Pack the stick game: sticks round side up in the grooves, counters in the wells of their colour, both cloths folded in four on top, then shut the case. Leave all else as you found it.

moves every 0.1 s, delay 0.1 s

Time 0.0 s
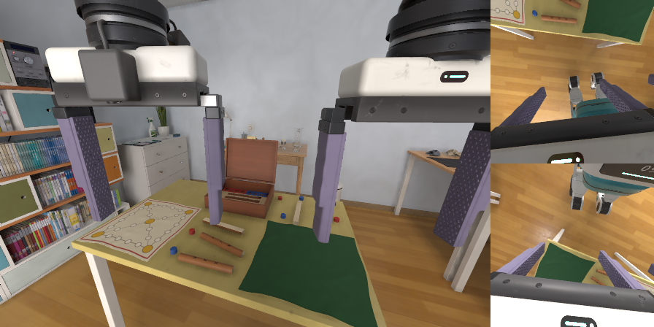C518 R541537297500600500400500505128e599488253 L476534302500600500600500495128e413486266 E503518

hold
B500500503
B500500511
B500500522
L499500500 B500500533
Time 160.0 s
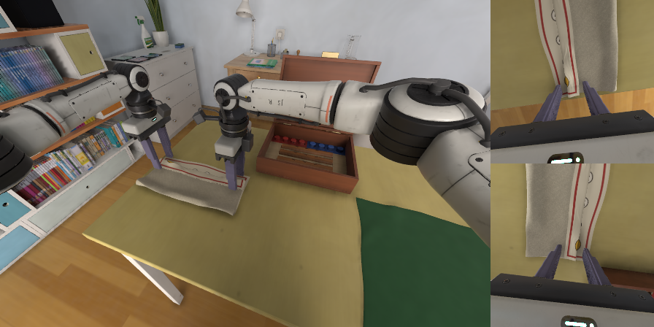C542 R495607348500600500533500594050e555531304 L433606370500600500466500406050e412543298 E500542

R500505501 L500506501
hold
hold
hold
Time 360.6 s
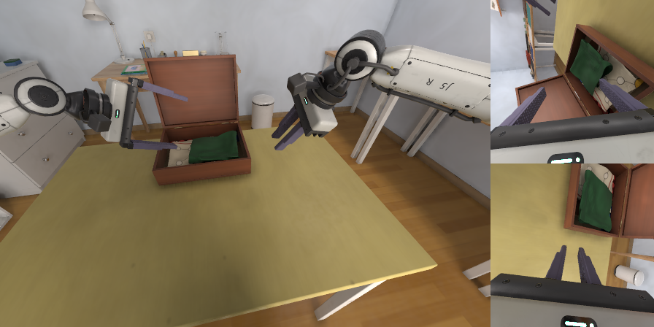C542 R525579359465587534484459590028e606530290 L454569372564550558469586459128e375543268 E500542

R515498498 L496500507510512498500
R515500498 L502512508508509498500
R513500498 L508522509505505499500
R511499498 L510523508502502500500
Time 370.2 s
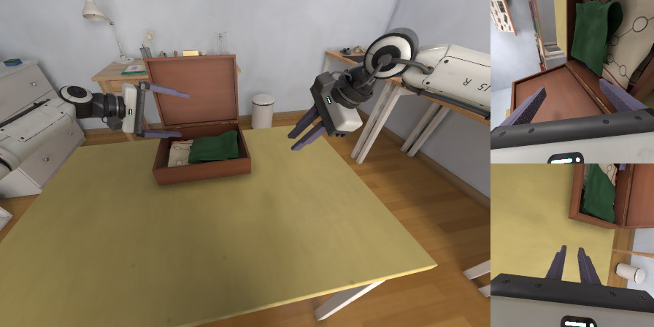C542 R535578358465587534484459590028e613530285 L449577397574541553467591476128e394553287 E500542

hold
L500498499501500501460
L501496498501499503460
L502492496502499505460
L503488495503498507460
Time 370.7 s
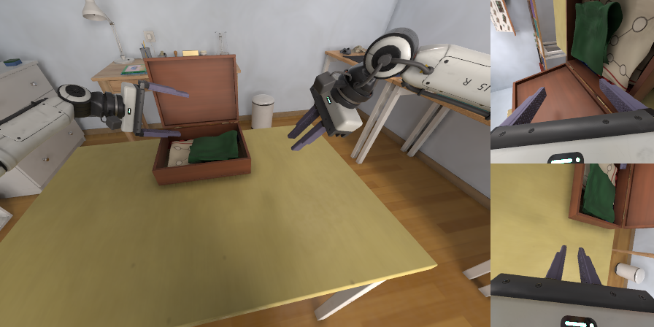C542 R535578358465587534484459590028e613530285 L450576397573542554464591477107e392552286 E500542

L503483494504497510500
L505479492505497513500
L506476491506497514500e489472493
L505476491506497515500e492472494
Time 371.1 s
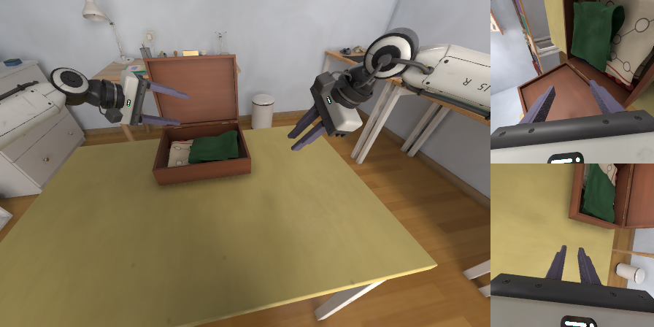C542 R535578358465587534484459590028e613530285 L451569394564549559453586481078e388546283 E500542

L505477493506497515500e497474497
L506478496506497515500e501477500
L505478500506496515500
L506479503506496515500
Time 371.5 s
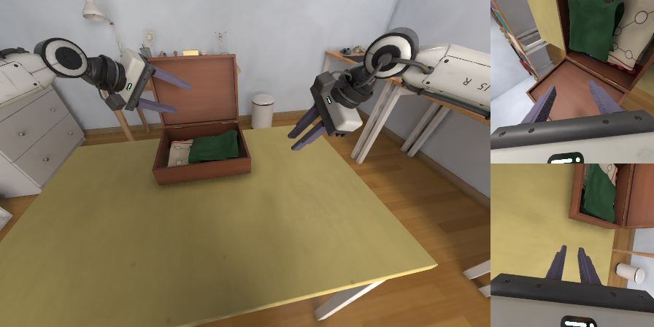C542 R535578358465587534484459590028e613530285 L454559391549556567435575486078e386535281 E500542

L506481505505497516500
L505480507506497516500
L505480507506496515500
L506480506506496515500
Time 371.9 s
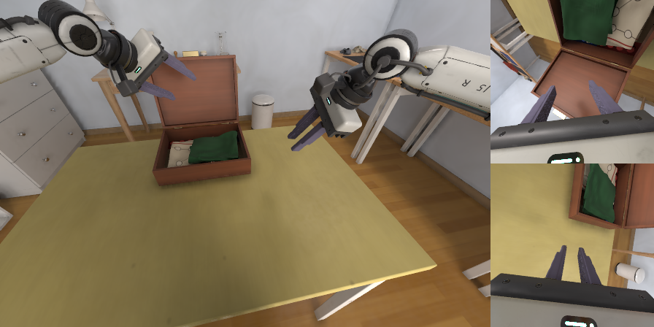C542 R535578358465587534484459590028e613531285 L456550393532559574420558488078e391527284 E500542

L506479507506496515500
L505479507506496515500
L505480507506497515500e520480506
L505480507507497515500
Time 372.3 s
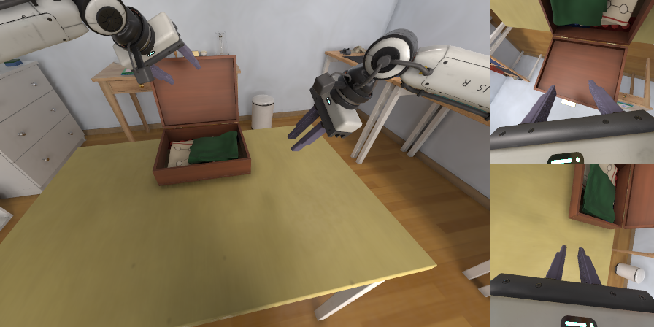C542 R535578358465587534484459590028e613531285 L458541396514557581409540487078e399519288 E500542

L504480510507496515500
L503483514506496515500
L502487521506497515500
L500490526505497513500
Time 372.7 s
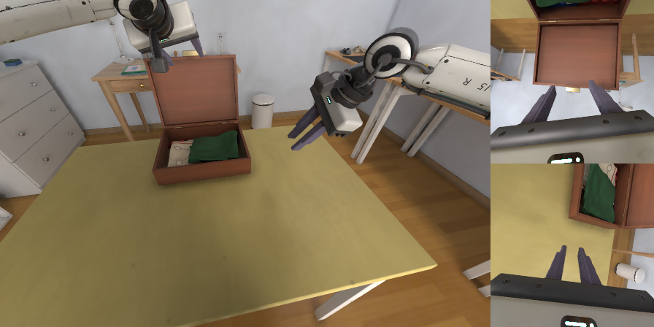C542 R535577358465587534484459590028e613530285 L460533401497550586403519485078e409512291 E500542

L499494525505497511500
L498496521504498509500
L499498515503499506500
L499499510502499503500
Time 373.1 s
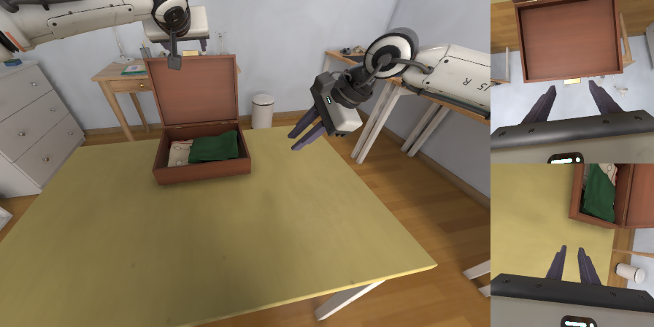C542 R535578358465587534484459590028e613530285 L460529411485543589402503482078e420511296 E500542

hold
L500499501500500501500
hold
L500500500
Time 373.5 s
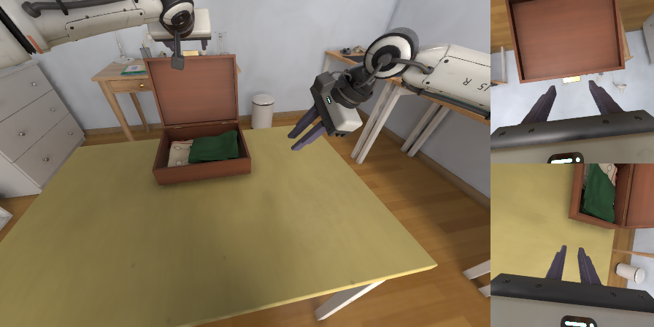C542 R535578358465587534484459590028e613530285 L460529414483541590402500481078e423512297 E500542

hold
hold
L500501502500500500488
L499502504
L499504506
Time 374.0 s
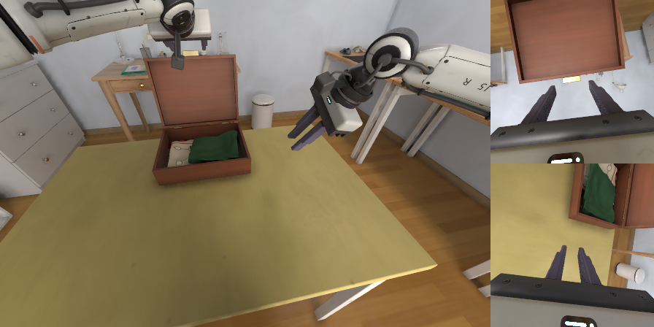C542 R535578358465587534484459590028e613530285 L459529415483541590402500481075e423512297 E500542

L499505509
L498506511
L498506512501500499500
L498506513
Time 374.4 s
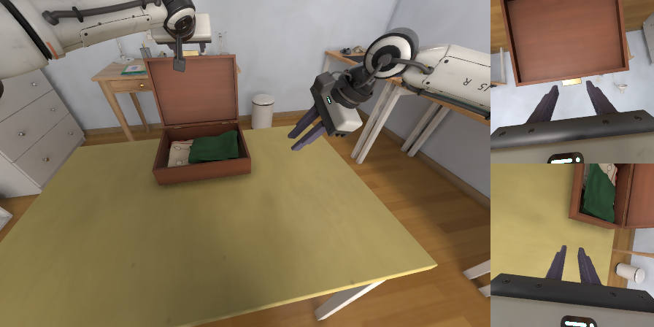C542 R535578358465587534484459590028e613530285 L459532419483541590402500481066e426514298 E500542

L498507513
L498507512
L497505510
L499504507
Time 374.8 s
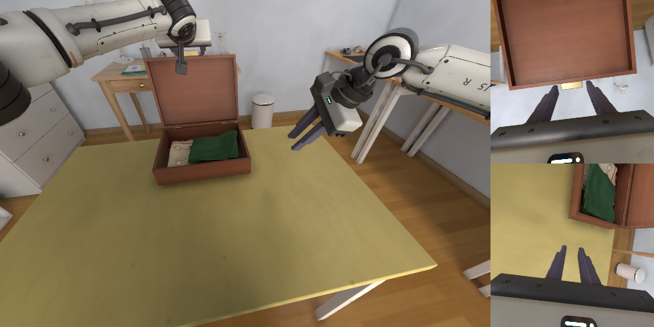C542 R535578358465587534484459590028e613530285 L458534424483540590402501481066e429517300 E500542

L500502505
hold
hold
hold
L499500500
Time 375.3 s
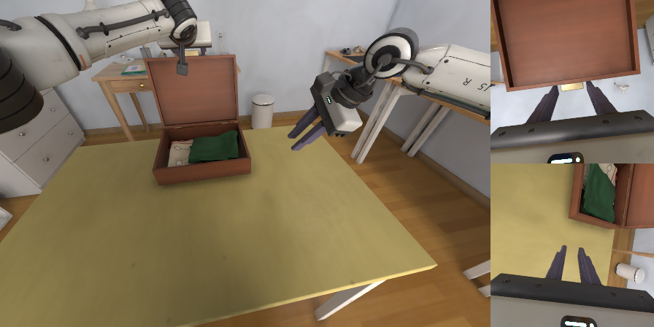C542 R535578358465587534484459590028e613530285 L458535426483540590402500481066e432518301 E500542

L499499501
hold
hold
hold
L500499500500500500460
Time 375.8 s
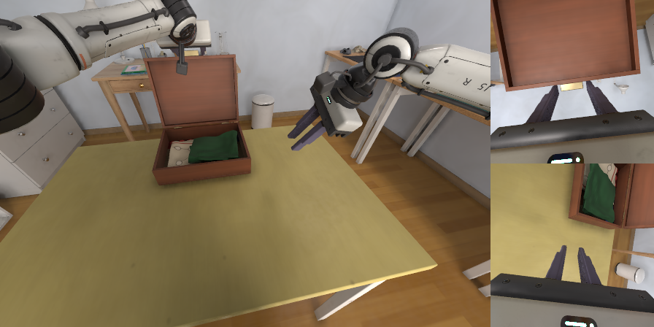C542 R535578358465587534484459590028e613530285 L457535426483540590402501481066e432518301 E500542

L500499500500500500460
L500500500500500500460
L500500500
L500500500500500500460
L500500500500500500490
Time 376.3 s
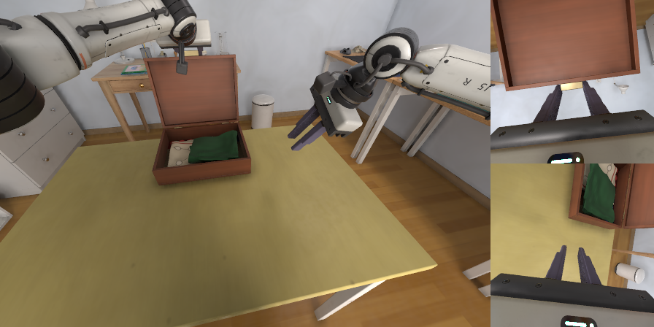C542 R535578358465587534484459590028e613530285 L457535426483540590402501481050e432518301 E500542

L500500500500500500490
L500500500500500500490
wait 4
L500500498
L501499496500500501500
L501499495
L501499494500500501500
L501499494
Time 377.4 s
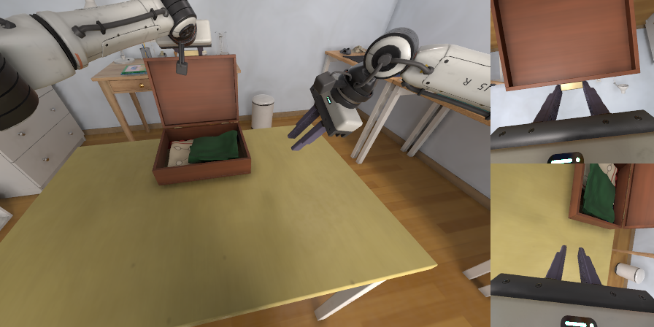C542 R535578358465587534484459590028e613530285 L458534424483540590402500481050e430517300 E500542

L501499494
L501499494
L501499494500500500500e495494497
L501499494
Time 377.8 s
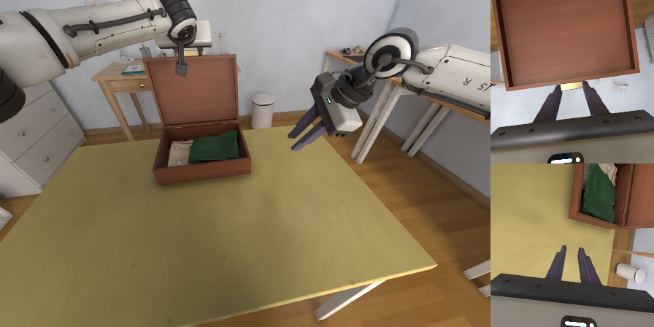C542 R535578358465587534484459590028e613530285 L458534422483539590402500481050e428517300 E500542

L501499494
L501499494
L501499494
L501499494
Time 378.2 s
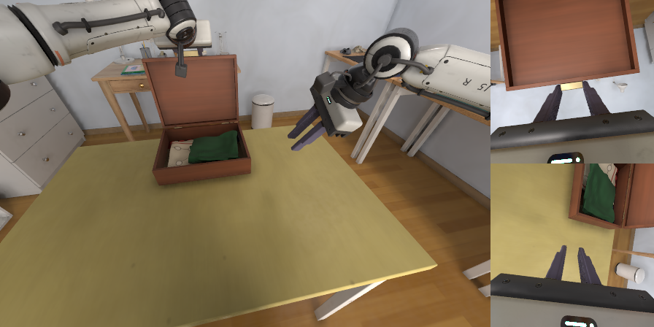C542 R535578358465587534484459590028e613530285 L459534420483539590402500481050e426515299 E500542

L501499494500500500500
L501499494
L501499494
L501499494
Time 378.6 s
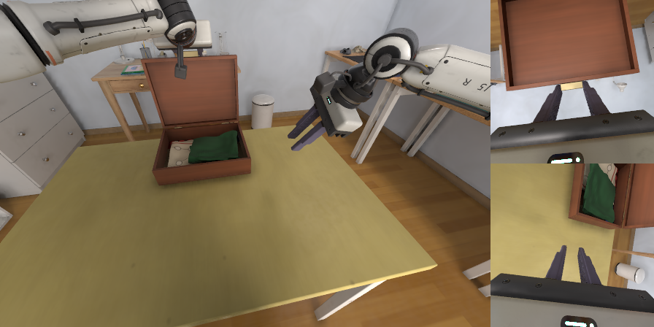C542 R535578358465587534484459590028e613530284 L459533417483539591402500481050e424514298 E500542

L501499494500500500500
L501499494
L501499494
L501499494500500500500
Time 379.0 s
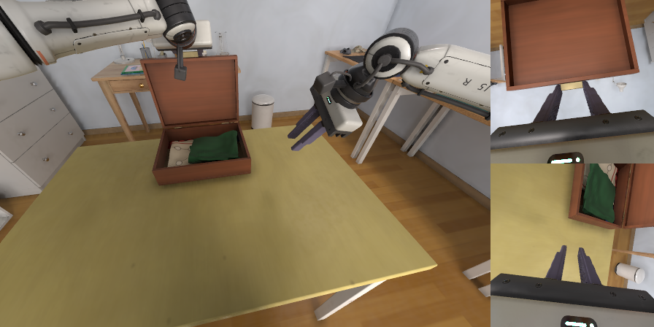C542 R535578358465587534484459590028e613530284 L459533415483538591402500481050e422514297 E500542

L501499494
L501499494
L501499494500500500500
L501499494
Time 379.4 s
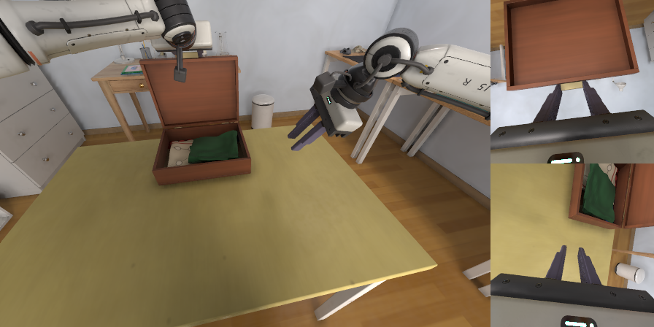C542 R535578358465587534484459590028e613530284 L460533413483538591402500481050e420513296 E500542

L501499494
L501499494500500501500
L501499493
L501499493
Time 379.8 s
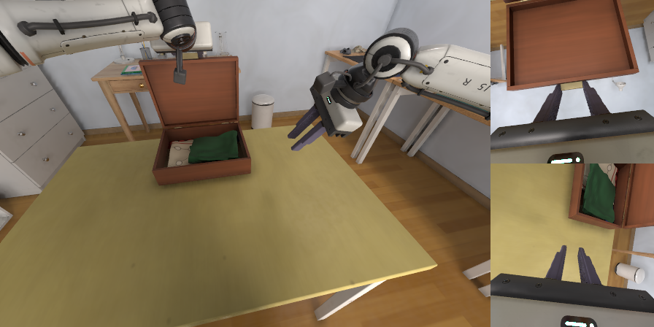C542 R535578358465587534484459590028e613530284 L460533410483537591402500481050e419513296 E500542

L501499494500500501500
L501499494
hold
hold
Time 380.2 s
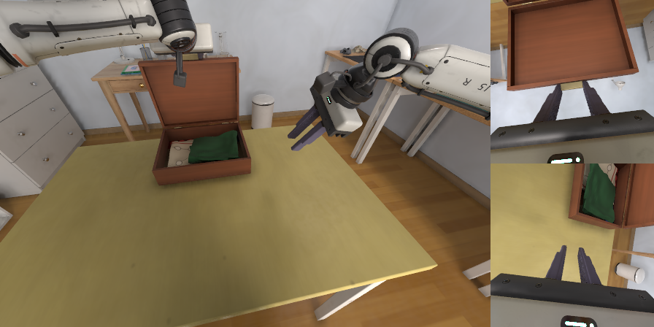C542 R535578358465587534484459590028e613530284 L461533408483537591402500481050e417512295 E500542

L500499499
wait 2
L501499497
L501499494
L502500491501500501500
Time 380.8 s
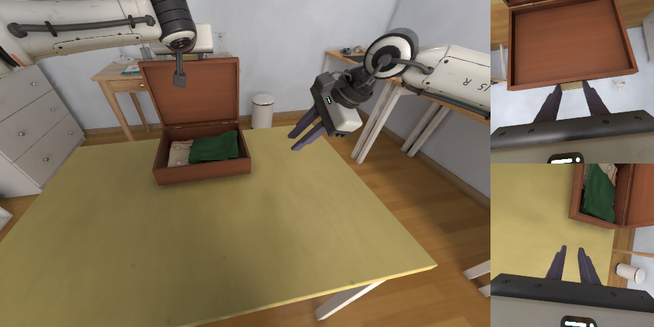C542 R535578358465587534484459590028e613530284 L461533407482537591402500481050e417512295 E500542

L502500489
L503501486
L503502483500501501500
L504503481
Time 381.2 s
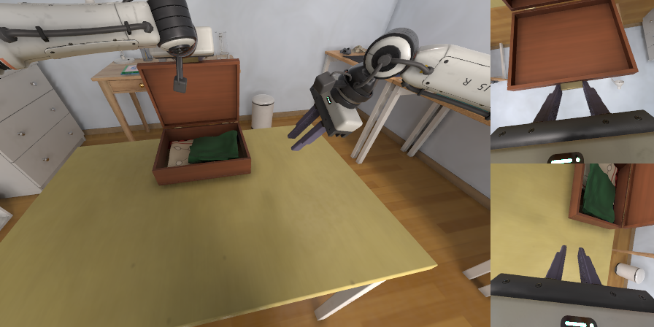C542 R535578358465587534484459590028e613530284 L462534403482535592402500481050e415512294 E500542

L504504481501500501500e493496495
L504504482e494497496
L504505482500500501500e495498497
L504506482500500501500e495498497
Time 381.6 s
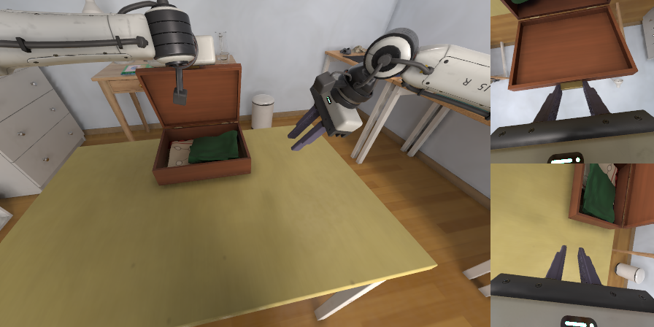C542 R535578358465587534484459590028e613530284 L463536395483533593402500481050e411511292 E500542

L504506481e495499497
L504507482500500501500e496500498
L504507482501500501500e497500498
L504508482e497501499
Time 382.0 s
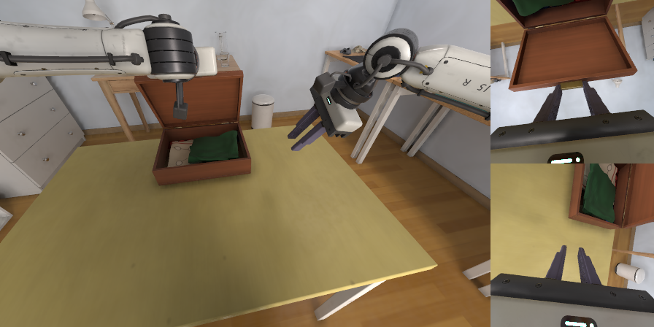C542 R535578358465587534484459590028e613531284 L465539387483532593402500482050e409511291 E500542

L503509483500500501500e498500499
L503509483500500501500
L503510483501500501500
L503511484
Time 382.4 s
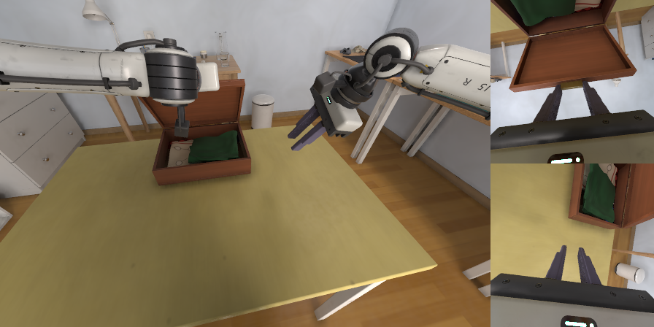C542 R535578358465587534484459590028e613530284 L466543380482530594402500482050e408512291 E500542

L503511484500500501500
L503512485500500501500
L503512485
L503513485500500501500
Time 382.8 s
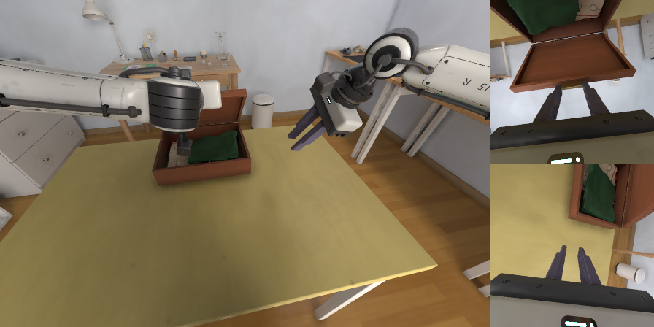C542 R535578358465587534484459590028e613530284 L467548373482528594402500482050e408513291 E500542

L503513486501500501500
L503514487
L503514487500500501500
L503515487500500501500
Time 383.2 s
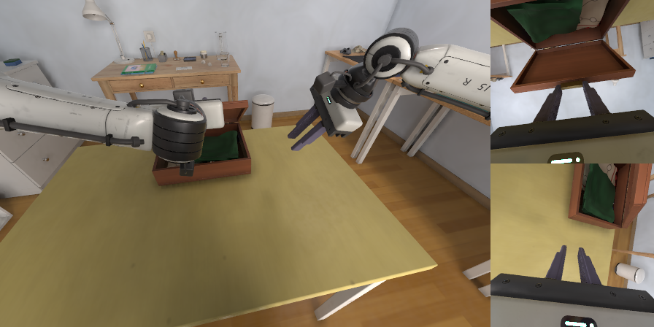C542 R535578358465587534484459590028e613530284 L469555367482526595402500482050e409517293 E500542

L503515488501500501500
L503516489
L502516490500500501500
L502517490500500501500
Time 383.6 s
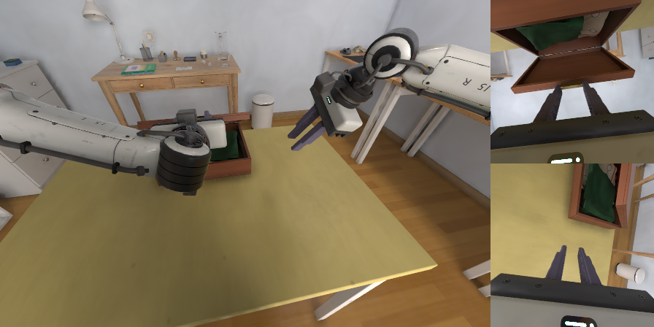C542 R535578358465587534484459590028e613530284 L469561362482524595402500481050e411519295 E500542

L502517490501500501500
L502517491e508507505
L502517492500500501500e508507505
L502516493500500501500e507510505
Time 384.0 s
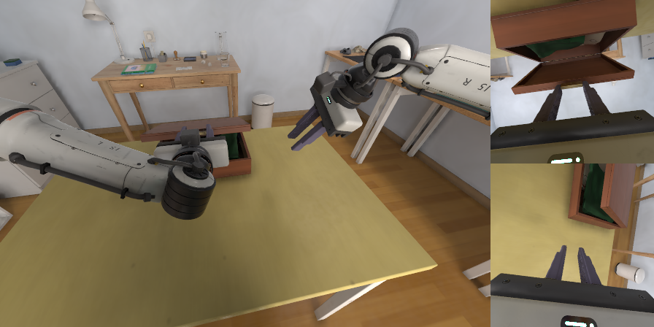C542 R535578358465587534484459590028e613530284 L470568358482522596402500481050e413523297 E500542

L502516493e507510504
L502514494500500501500e506509504
L501512495e506508503
L501510496500500501500e505505502
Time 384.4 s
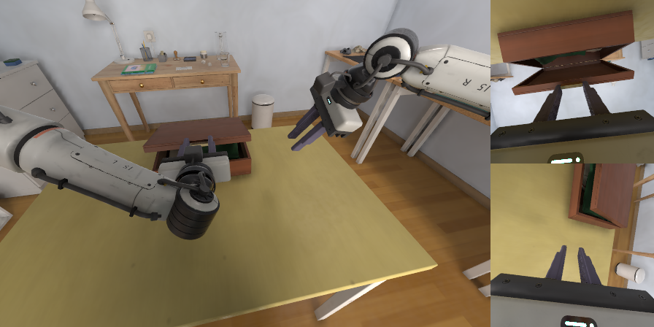C542 R535578358465587534484459590028e613531284 L471575356482521596402500481050e416528299 E500542

L501510497e504506502
L501507498e503503502
L500505498500500500500
hold
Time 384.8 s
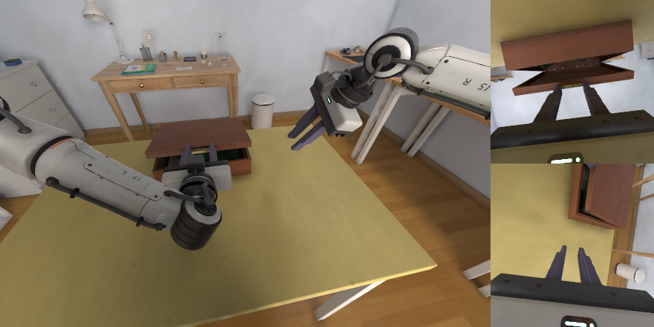C542 R535578358465587534484459590028e613531285 L471579355482520596402499481050e418530300 E500542

L500501499
hold
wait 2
L500502499
L500504499
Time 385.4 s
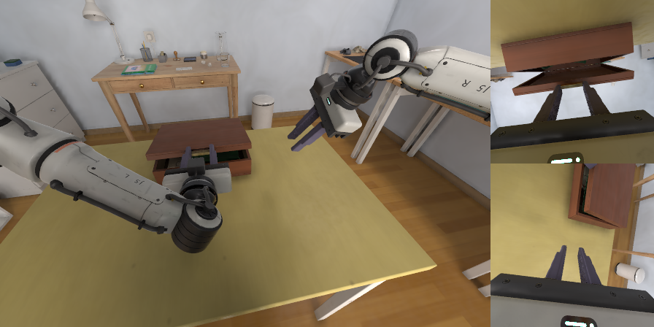C542 R535578358465587534484459590028e613531285 L471580354482520596402500481050e418531300 E500542

L500505499
L500505499
L500506499500500500500
L500506499
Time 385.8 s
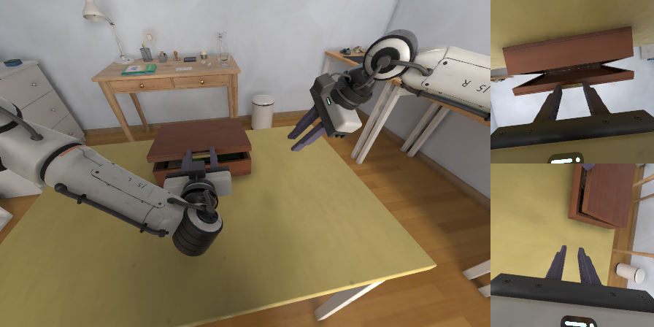C542 R535578358465587534484459590028e613531285 L471582354482520596402500481050e419532301 E500542

L500506499
L500506499500500500500
L500506499
L500506499
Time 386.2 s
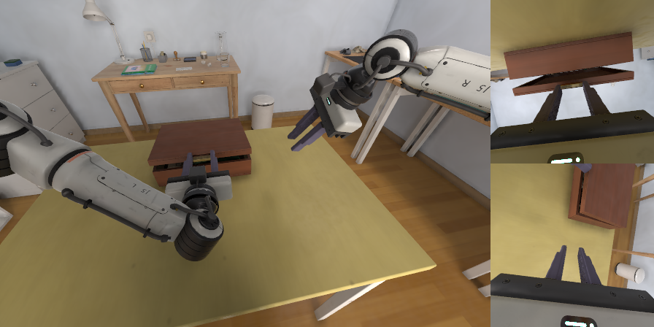C542 R535578358465587534484459590028e613531285 L471585354482519596402500481050e420535301 E500542

L500505499500500500500
L500505499
L500505499
L500505499
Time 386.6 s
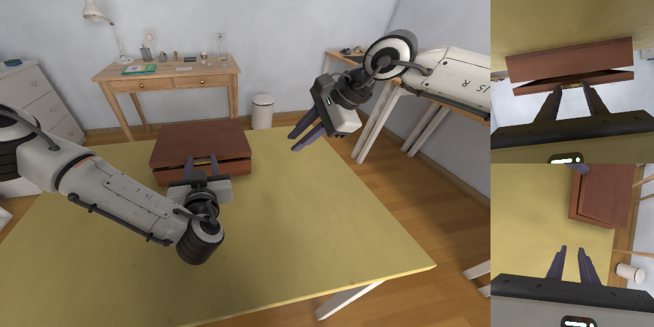C542 R535578358465587534484459590028e613531285 L471587353482518597402500481050e420536301 E500542

L500505499500500500500
L500504499
L500503499
L500503499
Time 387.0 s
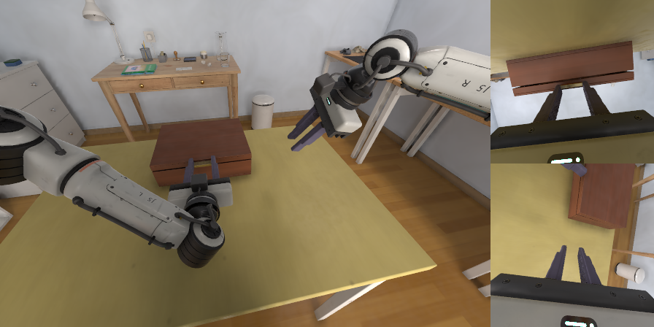C542 R535578358465587534484459590028e613531284 L471590353482518597402500481050e421538302 E500542

L500502499
L500502500500500500500
L500503499
hold
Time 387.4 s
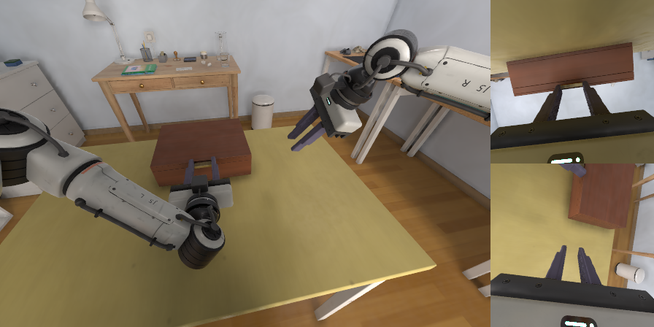C542 R535578358465587534484459590028e613531285 L471590353482518597402500481050e421539302 E500542

L500504499
hold
R500500500
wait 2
L500500500
hold
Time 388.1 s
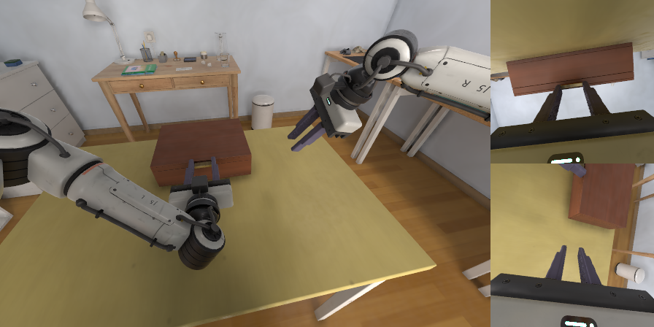C542 R535578358465587534484459590028e613531285 L471590353482517597402500481050e421539302 E500542

hold
L500500500500500500500
L500500500501500500535
hold
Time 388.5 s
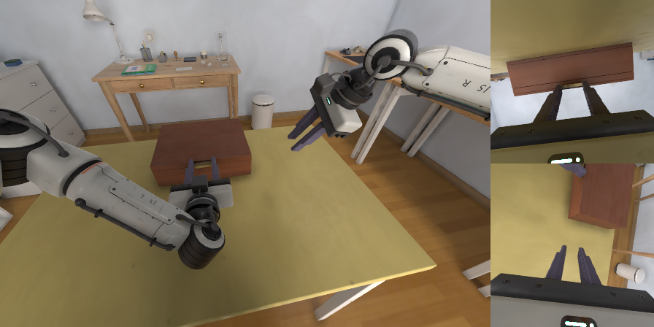C542 R535578358465587534484459590028e613531285 L471590353482517597402500481050e421539302 E500542

hold
hold
hold
hold
